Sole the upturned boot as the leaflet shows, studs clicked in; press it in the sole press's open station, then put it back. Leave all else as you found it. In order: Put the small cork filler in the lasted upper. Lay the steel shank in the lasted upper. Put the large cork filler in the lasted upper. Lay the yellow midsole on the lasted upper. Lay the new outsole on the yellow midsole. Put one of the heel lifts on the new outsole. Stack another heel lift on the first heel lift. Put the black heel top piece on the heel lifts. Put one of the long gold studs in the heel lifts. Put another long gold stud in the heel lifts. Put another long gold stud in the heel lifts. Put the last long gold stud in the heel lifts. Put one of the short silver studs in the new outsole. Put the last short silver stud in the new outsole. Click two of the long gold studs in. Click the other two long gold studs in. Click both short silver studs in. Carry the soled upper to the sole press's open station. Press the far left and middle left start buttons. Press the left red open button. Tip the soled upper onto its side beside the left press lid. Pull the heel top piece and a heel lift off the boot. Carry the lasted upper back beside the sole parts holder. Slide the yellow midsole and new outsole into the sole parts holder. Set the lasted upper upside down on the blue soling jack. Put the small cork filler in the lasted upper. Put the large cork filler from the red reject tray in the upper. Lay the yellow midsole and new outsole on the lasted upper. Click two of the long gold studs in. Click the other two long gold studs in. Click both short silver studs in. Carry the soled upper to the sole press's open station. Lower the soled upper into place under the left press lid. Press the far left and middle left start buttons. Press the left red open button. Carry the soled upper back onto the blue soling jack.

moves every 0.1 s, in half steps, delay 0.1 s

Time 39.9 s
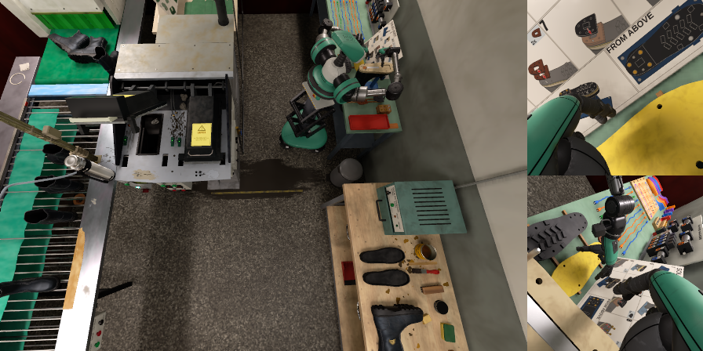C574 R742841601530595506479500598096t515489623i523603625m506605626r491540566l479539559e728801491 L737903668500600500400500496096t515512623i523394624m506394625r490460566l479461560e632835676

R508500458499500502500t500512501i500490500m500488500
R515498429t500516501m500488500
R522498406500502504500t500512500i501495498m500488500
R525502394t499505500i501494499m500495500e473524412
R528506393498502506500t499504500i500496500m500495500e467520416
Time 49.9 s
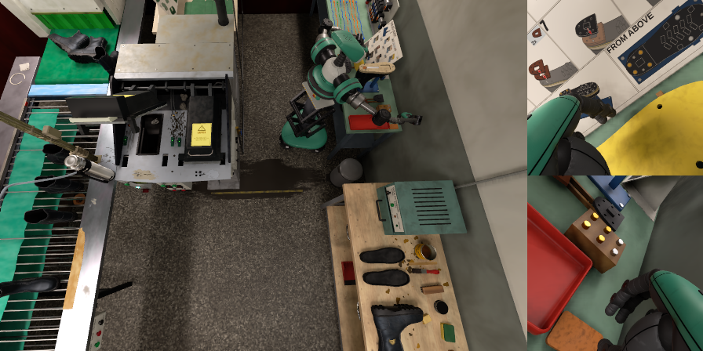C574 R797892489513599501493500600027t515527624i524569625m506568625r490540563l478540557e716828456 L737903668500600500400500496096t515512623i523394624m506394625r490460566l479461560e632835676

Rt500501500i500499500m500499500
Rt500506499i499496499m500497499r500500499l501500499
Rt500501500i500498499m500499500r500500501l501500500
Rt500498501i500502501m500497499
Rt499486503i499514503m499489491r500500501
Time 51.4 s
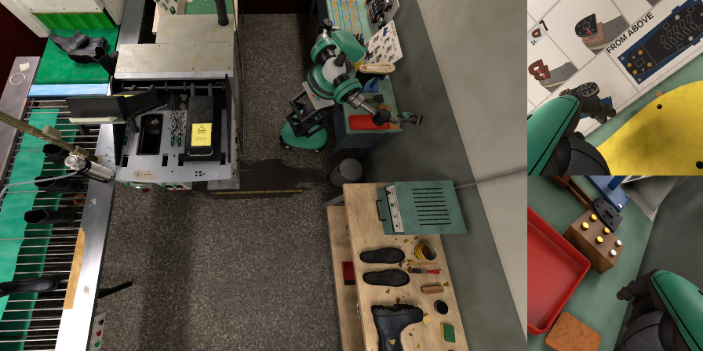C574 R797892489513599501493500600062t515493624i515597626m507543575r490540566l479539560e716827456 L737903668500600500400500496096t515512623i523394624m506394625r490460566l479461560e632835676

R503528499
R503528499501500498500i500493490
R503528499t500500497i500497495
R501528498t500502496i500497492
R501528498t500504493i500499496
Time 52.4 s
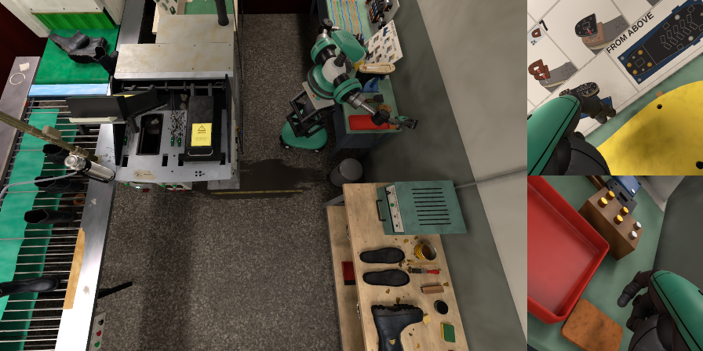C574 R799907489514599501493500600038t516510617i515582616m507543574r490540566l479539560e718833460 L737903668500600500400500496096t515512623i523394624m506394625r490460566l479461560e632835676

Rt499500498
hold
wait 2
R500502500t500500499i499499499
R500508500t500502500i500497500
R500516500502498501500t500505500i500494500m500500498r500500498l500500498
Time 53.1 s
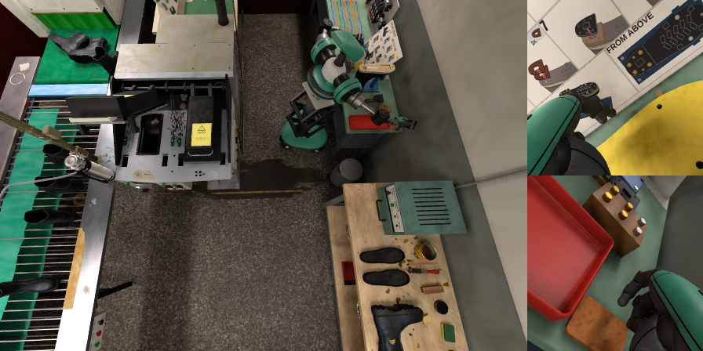C574 R799909489514599501493500600038t515510614i515584616m507543574r490540566l479539560e719835460 L737903668500600500400500496096t515512623i523394624m506394625r490460566l479461560e632835676

R500520500t500501500i500499500m500501500r500500501l500499500
R502520501t500503499i500497499m500500499r500500499l500500499
R500516500t501502493i501499493m500500502r500500501l500500501
R500510500i501498493
R500506500t501502494i501499494
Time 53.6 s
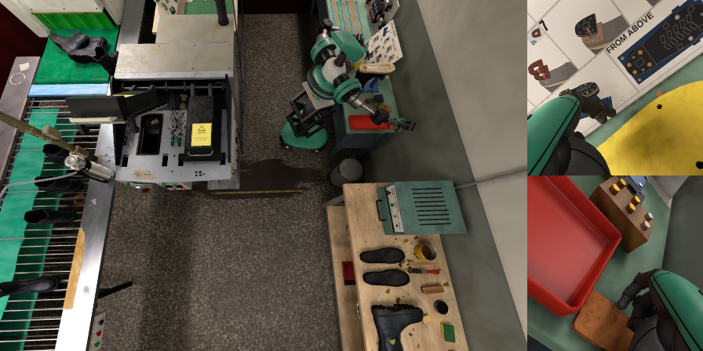C574 R799914489514599502492499600031t515515612i515578613m507543573r490540565l479539559e720838463 L737903668500600500400500496096t515512623i523394624m506394625r490460566l479461560e632835676

R500504500t500503498i500497498
Rt500504499i500496499
Rt500502500i500498500
Rm500500499
Rt501504499i501496499m500500497r500500497l500500498
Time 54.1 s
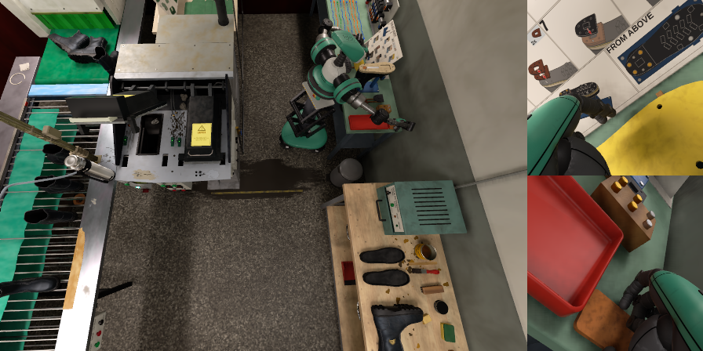C574 R799915489514599502492499600028t515517607i516576608m507543575r490540566l479539559e720838464 L737903668500600500400500496096t515512623i523394624m506394625r490460566l479461560e632835676

Rl501500497
R498488499t501505499i501495499m500500497r500500497
R498472499i500494499m500500497r500500497l501501497
R500450500m500500497r500500497
R502432501i501494498m500500497r500500497l500500498
R500410500t500506499m500500497r500501497l500500498
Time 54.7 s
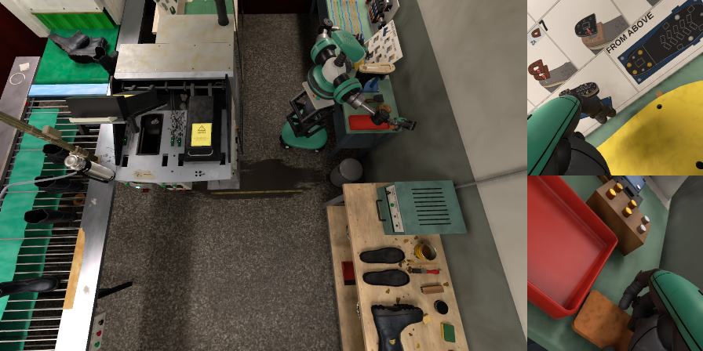C574 R799909489514599502492499600027t517517607i516576608m507543570r490540561l479540555e719836461 L737903668500600500400500496096t515512623i523394624m506394625r490460566l479461560e632835676

R499394502
R499386502m500500497r500501498l500501498
R500384500
R500384500m500500497r500501498l500501498e492462493
R501384503e496462499
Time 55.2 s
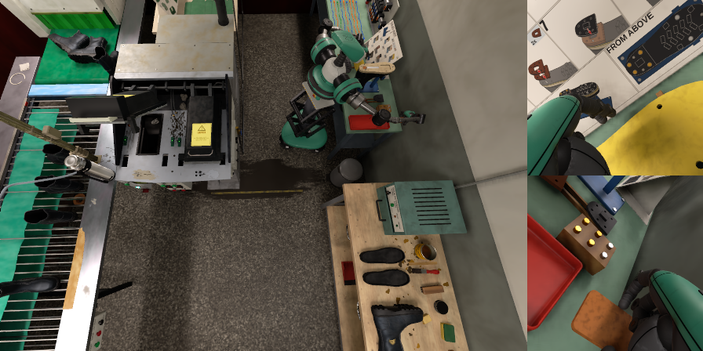C574 R799883489514599502492499600027t516517607i517576608m507543565r490541558l478541552e715827455 L737903668500600500400500496096t515512623i523394624m506394625r490460566l479461560e632835676

R500384504500502500500e504464501
R498388510m500502499r499501499l500501499
R492392527
R483400547
R474420571
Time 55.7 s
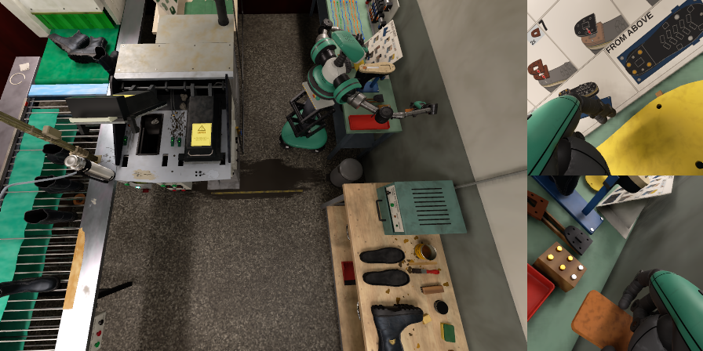C574 R798854491515599502493500600028t516517607i517576608m507545563r490542556l478542551e715818455 L737903668500600500400500496096t515512623i523394624m506394625r490460566l479461560e632835676

R467442588
R462468601499502502500e497488497
R462486607e498490499
R459496609e502492505
R459500609e507496509
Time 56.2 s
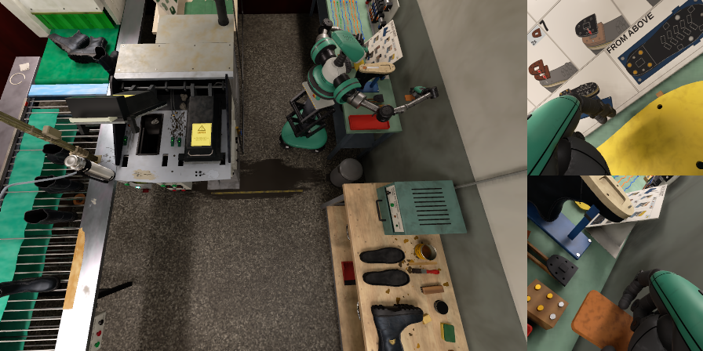C574 R790840514514599500494500600028t516517607i517576608m507545563r490542556l478542551e715814456 L737903668500600500400500496096t515512623i523394624m506394625r490460566l479461560e632835676

R459498609e511494515
R460500607e515494521
R460500607e518490526
R461500609503502499500
R461498609
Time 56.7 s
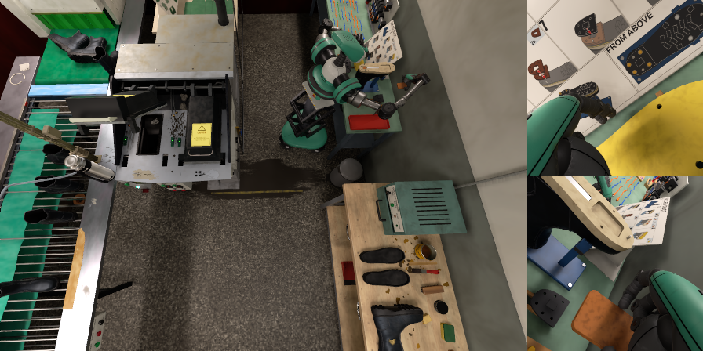C574 R779841541514599500494500600028t516517607i517576608m507545563r490542556l478542551e718813460 L737903668500600500400500496096t515512623i523394624m506394625r490460566l479461560e632835676

R459500609
R460500607500500500500e527482552
R460500607e522476558
R459500609e521476560
R460506607
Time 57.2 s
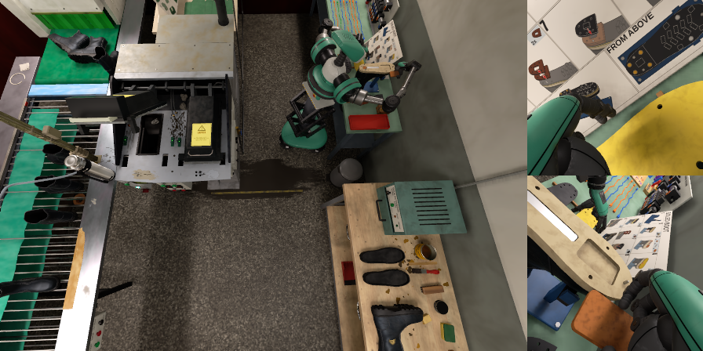C574 R768841569514599501495500600028t516517607i517576608m507545563r490542556l478542551e725808473 L737903668500600500400500496096t515512623i523394624m506394625r490460566l479461560e632834676

R463506604
R466520592
R477536558e510502539
R489548522e503506508
R498534499e500508494
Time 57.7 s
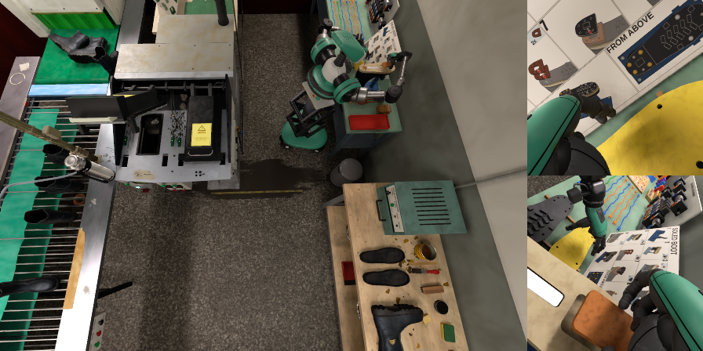C574 R759845593514599500494501600028t516517607i517576608m507545563r490542556l478542551e729806489 L737903668500600500400500496096t515512623i523394624m506394625r490460566l479461560e632835676

hold
hold
R500500500500502500500
hold
hold
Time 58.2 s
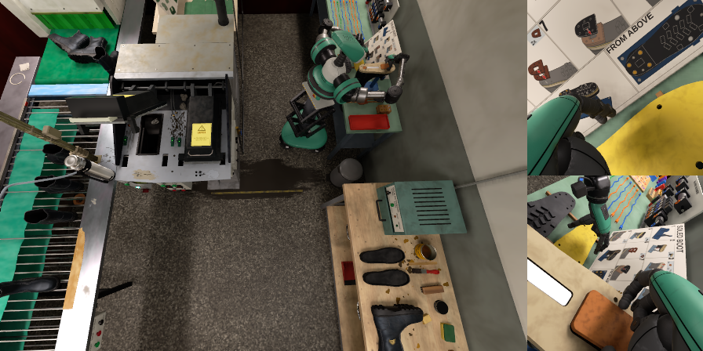C574 R759850593514599501496500600028t516517607i517576608m507545563r490542556l478542551e729807489 L737903668500600500400500496096t515512623i523394624m506394625r490460566l479461560e632835676

R501498498501500503500
R501498498500498504500
R502500501502498507500
R502500501501500509500t499506498r500501500
R503500499502500507500
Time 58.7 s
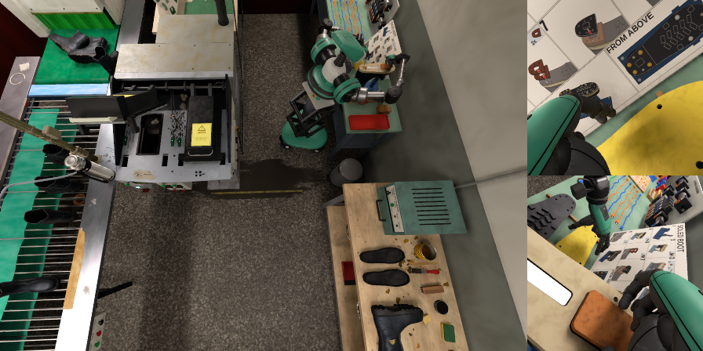C574 R759850593511599501495499600028t516517607i517576608m507545563r490542556l478542551e730808489 L737903668500600500400500496096t515512623i523394624m506394625r490460566l479461560e632835676

R502498501500500506500
R503502499500500506500
R500506500
R500510500
R500510500
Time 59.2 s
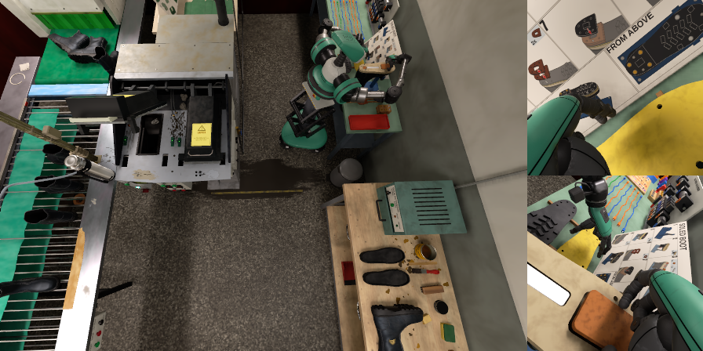C574 R759850593505600501495499600028t516518607i516577608m507545563r490543556l478542550e730809490 L737903668500600500400500496096t515512623i523394624m506394625r490460566l479461560e632835676

R500510500
R500512500t500503499i501495499
R500514500t500501500i500498500
Rt500499500i500500501
Rt500498501i500501501
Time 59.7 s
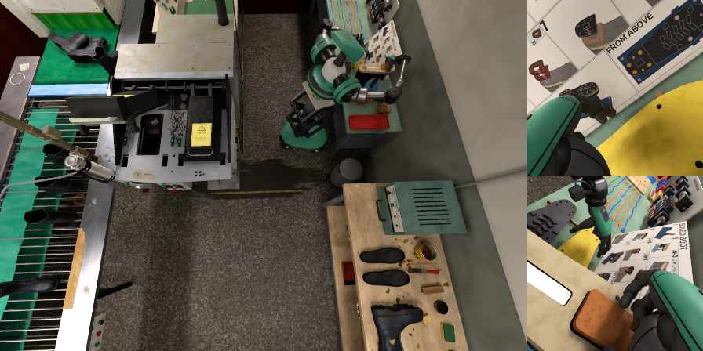C574 R759851593506600502495498600028t516518606i517578607m507545563r490543556l478542550e730810490 L737903668500600500400500496096t515512623i523394624m506394625r490460566l479461560e632835676

Rt500498501i500502502
Rt499497502i499503503
Rt499497502i499504504
Rt499497502i499505504
Rt500497502i499505504
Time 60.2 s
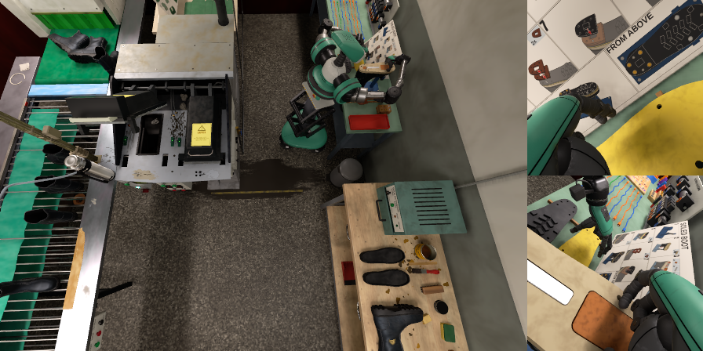C574 R759852593505600502495498600031t515516608i516578609m507545563r490543556l478542550e730810490 L737903668500600500400500496096t515512623i523394624m506394625r490460566l479461560e632835676

Ri499506504
hold
Rt500498501i499507503
hold
R503512499497500501500i499507502
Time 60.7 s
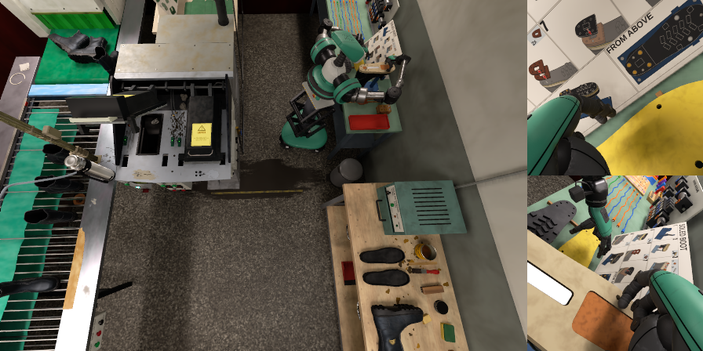C574 R759851593506600503495498600034t515513610i516579611m507545563r490543556l478542550e730810489 L737903668500600500400500496096t515512623i523394624m506394625r490460566l479461560e632835676

R503500499
R503474499t501499500i499507502
R502448501t501500499i499506501
R499432502t500501500i500498498m500499503r500498502l500499502
R497442501t500501500i500495497m500498507r500499504l500499503e496476509
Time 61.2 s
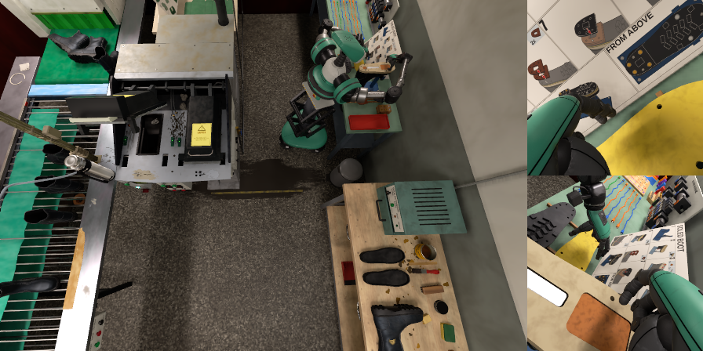C574 R760847593505600502495498600038t515512610i515586613m507545563r490543556l478542550e730809490 L738903668500600500400500496096t515512623i523394624m506394625r490460566l479461560e632835676

R498468499i500495498m500498507r500498507l501498506e498484506
Ri500497499m500499507l501499503e496490500
Rm500500505r500500504l501498504
Rr500500502l501499503
Rr500500502
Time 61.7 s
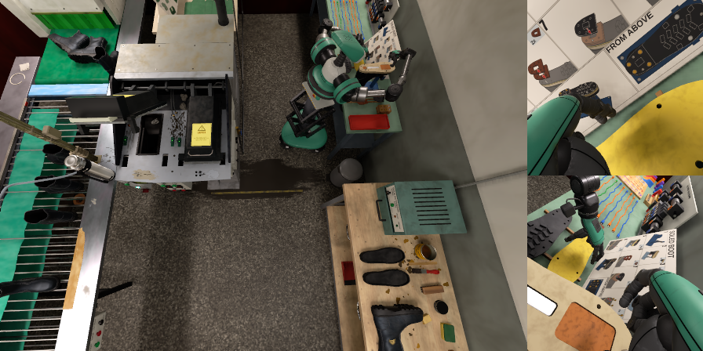C574 R759839593505600502495499600033t515513610i515581611m507543572r490541563l478540556e729805491 L737903668500600500400500496096t515512623i523394624m506394625r490460566l479461560e632835676

Ri500500501m500500501
Rt501497505i500505507m499500509
R500500500t503489512i503514513m498506528
Rt500481513i505521512m499532546r500500501l500500501
Rt498480508i505518506m498554540r500499501
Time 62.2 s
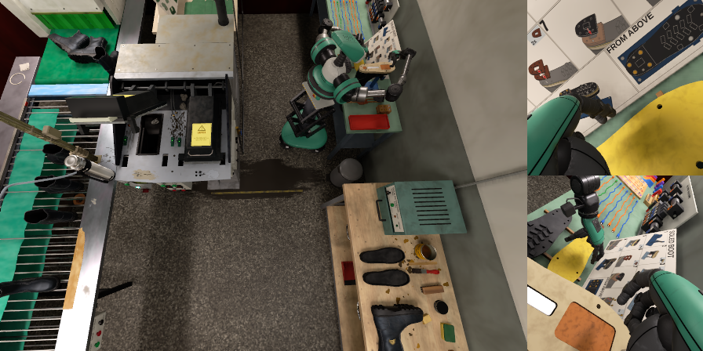C574 R759839593505600502495499600047t517506619i516592622m506545594r490541565l479539559e729805491 L737903668500600500400500496096t515512623i523394624m506394625r490460566l479461560e632835676

Rt499485502i506509501m501554522
Rt499493499i504503500m503532504
Rm502515499
hold
Rm500503500
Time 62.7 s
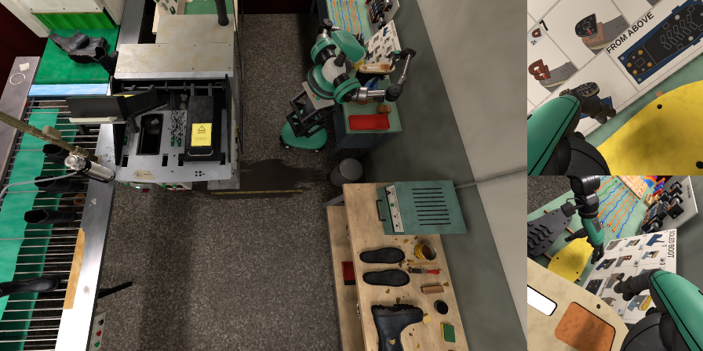C574 R759839593505600502495499600096t515488623i523605625m506605625r490540566l479539559e729805491 L737903668500600500400500496096t515512623i523394624m506394625r490460566l479461560e632835676

hold
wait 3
R488484482500496500500t500505501i500496500m500496500 L499514497
R476470463500494500500t500508502i500498500m500498500 L497528497501502498500
R460470439502492501500t500513503i500496501m500495501r500500498l500500499 L497534497
R445480422499490502500t500501500i501502499m500499500r500501500l501500500 L499528497t500497501i501506501m500503500
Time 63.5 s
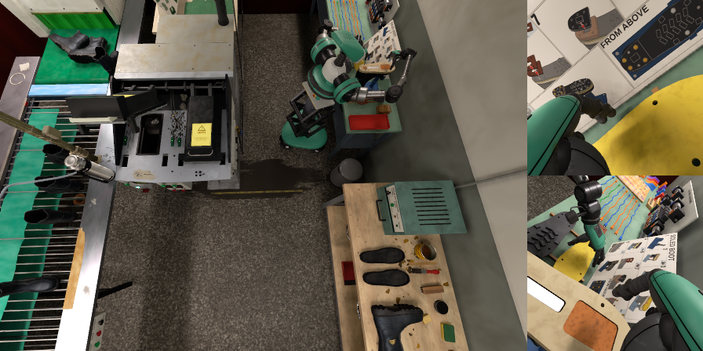C574 R756836588505600502492499600092t515494624i523598627m506604625r490540566l479539559e729805488 L737907668500600500400500497096t515512623i523394624m506394625r490460566l479461560e632836676

R439488411499488502500i501506498m500498500r500500501l500500501 L499518497t500492501i501511501m500508500
R439494411499488502500t500495499i501507498m500499500r500500501l500500501e465510415 Lt500488501i500514501m500512500
R440508412499488504500 Lt500495501i500499500m500512500
R441524416499486504500 Lt500499501m500512500
R446550425499486504500 Lt500490502i499507501m500502500l500500499
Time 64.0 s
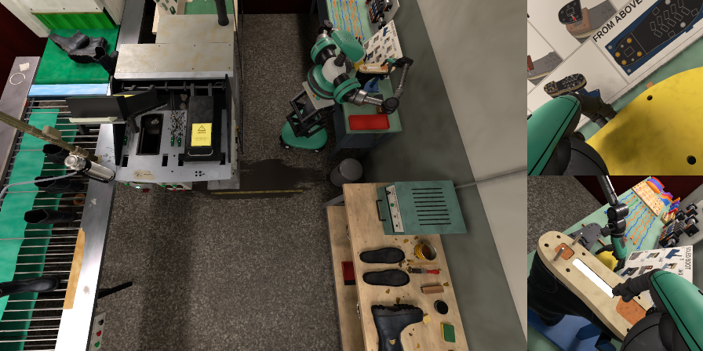C574 R741835566504600502482499598093t515493624i524601626m506601625r490540566l479539560e721807467 L737910668501600500400501497092t515509623i524400625m506404625r490460566l479461560e633837675

R456570437499486504500 Lt500479503i499512501m500503500r500500497l500500497
R470588456499486504500 Lt500472503i499513501m500505500l501500497
R481598473497486503500 Lt500476502m500508500r500500497
R490606487497488501500 Lm500509500r500500497l501499498
R495608496499488502500e501524498 Lt501478502i500514502m500510500l501500498
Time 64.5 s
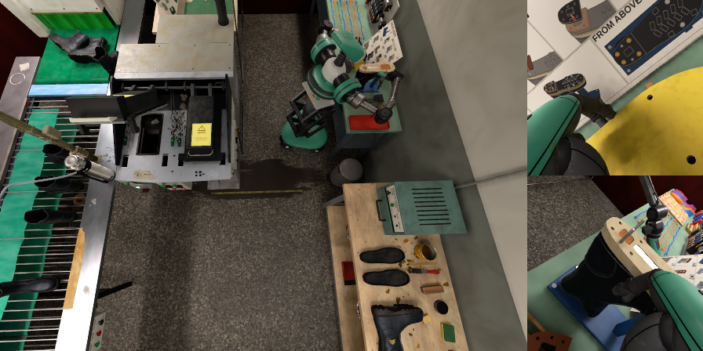C574 R733855554502600501470499595093t515493624i524601626m506601626r490540566l479539560e713817453 L737910668501600500400501497089t514506624i524401625m506403625r490460563l479461557e633837675

R498608499499490502500e504518501 Lr500500497l500500498
R500606500499490502500 Lr500499497l500500498
R500604500499490502500
R499606497500490500500 Li499514502r500499498l500499498
R499594497498492499500
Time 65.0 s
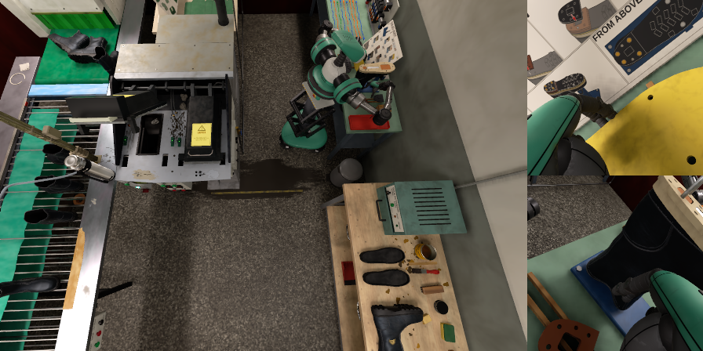C574 R733883553500600501461499592093t515493624i524601626m506601626r490540566l479539560e714824454 L737910668501600500400501497089t514506624i524401625m506403625r490460559l479460554e633837676

R498580499498494499500
R500566500e510512513 Lt502478502r500499498l500499498
R500552500
R500530500
Lm500509500r500498499
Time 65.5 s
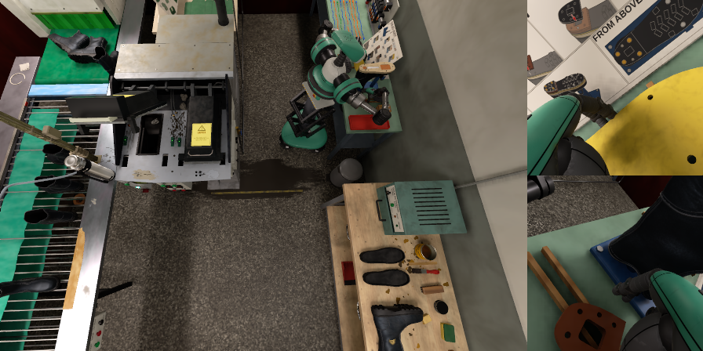C574 R733902553500600500458500591093t515493624i524601626m506601626r490540566l479539560e717828457 L737910668501600500400501497089t515506624i524401625m506403625r490459556l478458551e633837675

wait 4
R500498500
hold
hold
R498498499
hold
L500496500
L500486500
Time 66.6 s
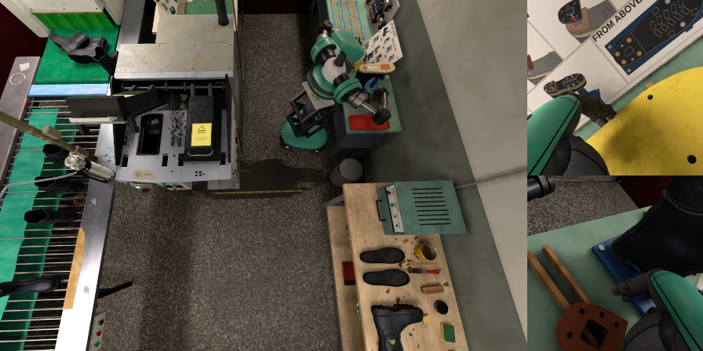C574 R733902553500600500458500591093t515493624i524601626m506601626r490540566l479539560e717829458 L737910668501600500400501497089t515506624i524401625m506403625r490457555l478458551e633837675

L500470500
L500450500498496499500
L501432498498492499500
L500410500500484500500
L500394500500474500500
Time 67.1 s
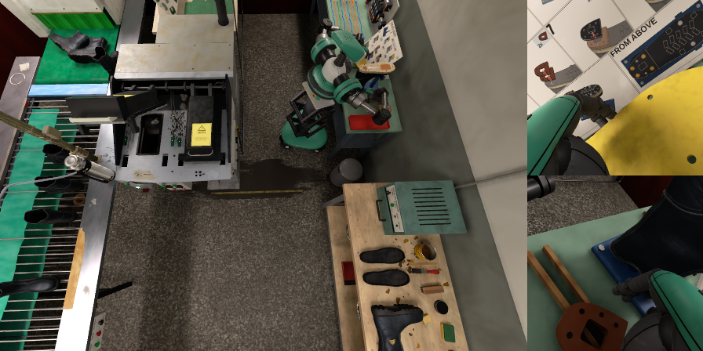C574 R733902553500600500458500591093t515493624i524601626m506601626r490540566l479539560e717829458 L737899668501600500400501493089t515506624i524401625m506403625r490457555l478458551e631834676

L500386500499468502500e499462504
L500384500499466502500e501460503
L501384498500466500500
L501384498500466500500
L501384498499464502500
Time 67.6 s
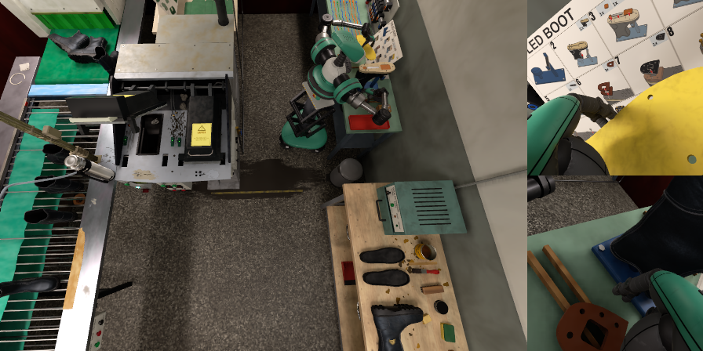C574 R733902553500600500458500591093t515493624i524601626m506601626r490540566l479539560e717829457 L737870668501600500406501465089t515506624i524401625m506403625r490457555l478458551e630826677

L501384498499464502500
L503388488499464502500e539458488
L503396477500462500500e541452484
L504410458500462500500
L503424443499462502500
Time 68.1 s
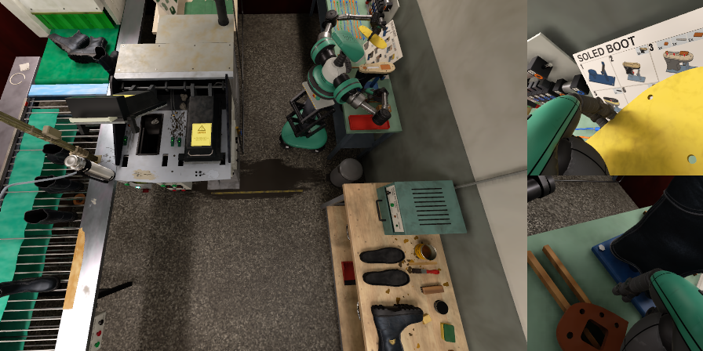C574 R733902553500600500458500591093t515493624i524601626m506601626r490540566l479539560e717829457 L737842665501600499423500436089t515506624i524401625m506403625r490457555l478458551e638816675

L504446426501462503500
L506460410501462503500
L507476395499462502500e572466453
L506488386499464502500e566452442
L505496384500464500500t501479502i499515502e559436433
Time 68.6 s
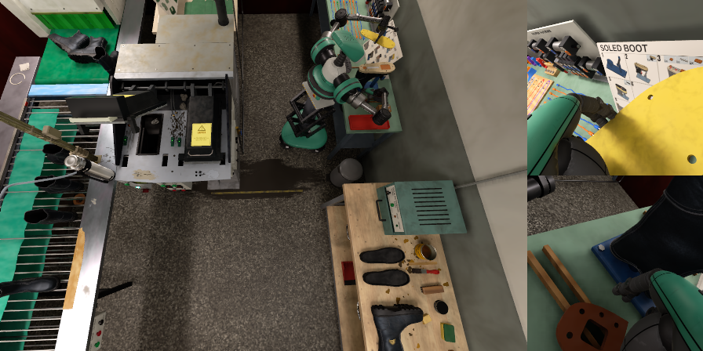C574 R733902553500600500458500591093t515493624i524601626m506601626r490540566l479539560e717829458 L739831643500600499449500414089t515506624i524401625m506403625r490457555l478458551e654807666

L505498384500466500500e555428421
L505498384499466502500e551430410
L503502383499466502500e549436399
L505502384499464502500e545442387
L505504386500464500500e536450381
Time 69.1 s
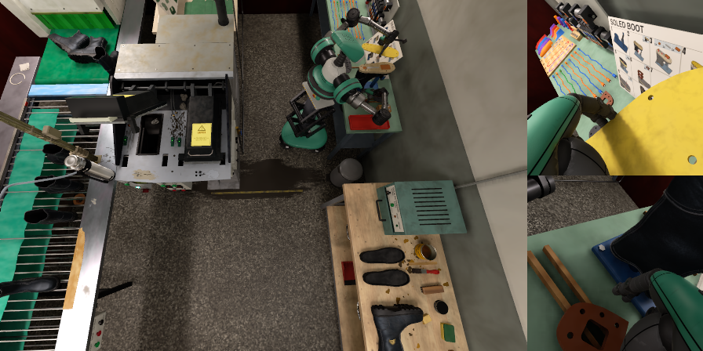C574 R733902553500600500458500591093t515493624i524601626m506601626r490540566l479539560e717829457 L740831614500600500478500402089t515507624i524402625m506403625r490457555l478458551e668791645

R500500500 L504512392500464500500e535472385
L503520405498466499500e539506408
L502536441497476501500e536534454
L500548478497488501500e525536491
L499534502e512522507
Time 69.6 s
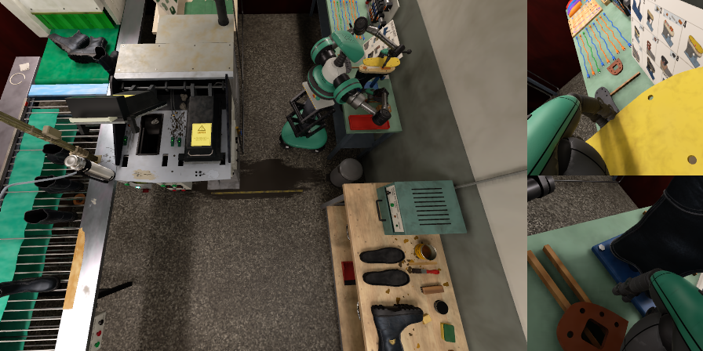C574 R733902553500600500458500591093t515493624i524601626m506601626r490540566l479539560e717829458 L741837592499600499506499400089t515507624i524402625m506404625r490457555l478458551e678787621

hold
L497500501500500500500
L499498497
hold
L499506502
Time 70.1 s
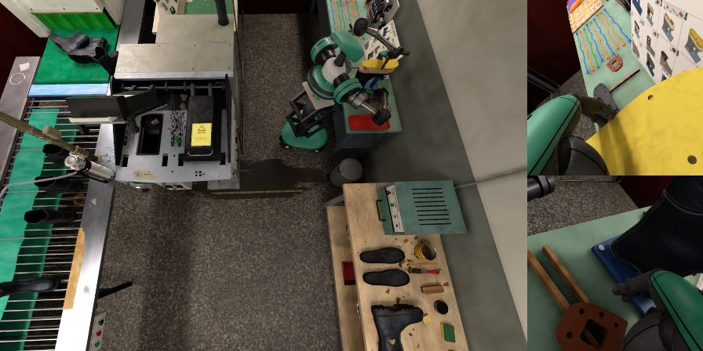C574 R733902553500600500458500591093t515493624i524601626m506601626r490540566l479539560e717829458 L741840592499600499507499400089t515507624i524402625m506404625r490457555l478458551e679790621

L497512503501498498500e496492499
L497518503
L497522501
L500526500
L500526500
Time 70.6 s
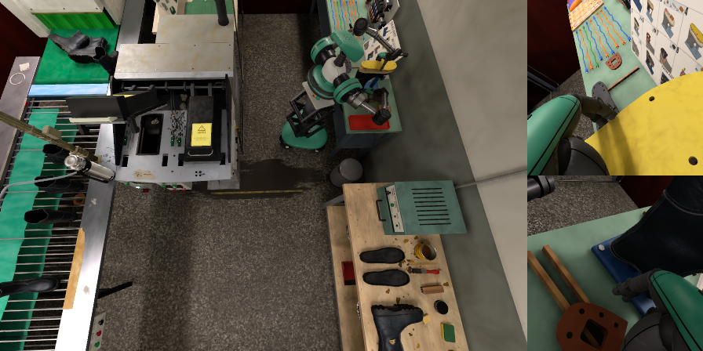C574 R733902553500600500458500591093t515493624i524601626m506601626r490540566l479539560e717829458 L741845593500600500507500400089t515507624i524402625m506404625r490457555l478458551e679790622

L500524500
L498524499t501484502i499511501m499507500
L498516499t500495501i500504501m500502500
Lt500501500i500499500m500499500
L500500500500500500500t500501500i500499500m500499500
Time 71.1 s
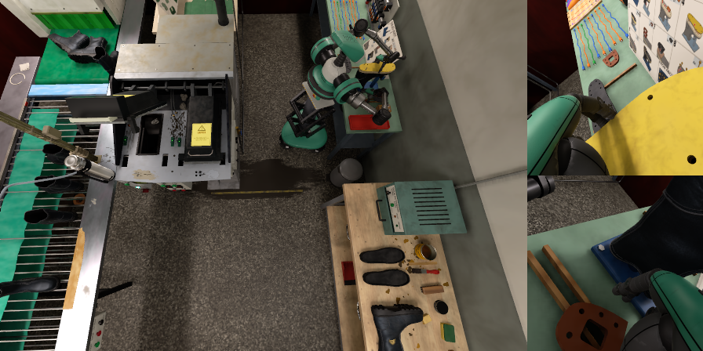C574 R733902554500600500458500591093t515493624i524601626m506601626r490540566l479539560e717829458 L741850593500600500507500400091t515508624i524401625m506403625r490457555l478458551e681792622

Lt500501500i500499500m500498500
Lt500502500i500498500m500498500
Lt500504499i500495499m500493500r500501501l500501501
Li500495499m500493500r500501502
Lt500501500r500501505l501502505
Lr500501504l501501504
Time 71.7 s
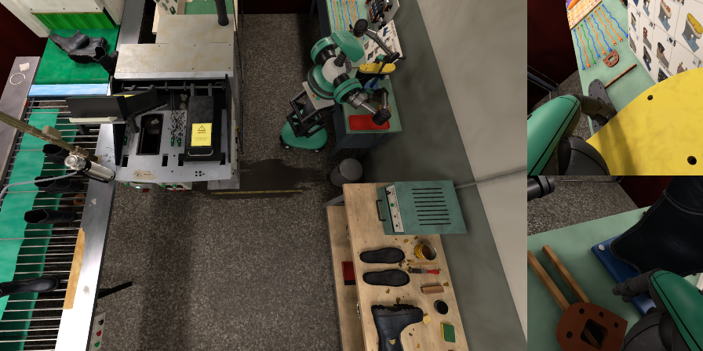C574 R733902553500600500458500591093t515493624i524601626m506601626r490540566l479539560e717829458 L741850593500600500507500400096t515513623i524395624m506396625r490458556l478459551e681792622

Lm500499500r500502506
Lr500501505l501501503
Lr500501505
Lr500500502l500501503
Lr500500502
